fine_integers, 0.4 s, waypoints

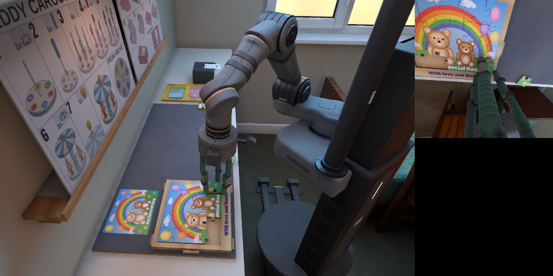R 116 450 44, 0 0 -100, 97 23 0, 46. Base. Camera -301 779 633, 64 -46 -61, -58 -82 1
11552,45045,4446,19527,24560,14,4592,0,0,0

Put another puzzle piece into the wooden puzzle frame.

11559,45044,4250,19551,24541,19,3642,-39,27,-1
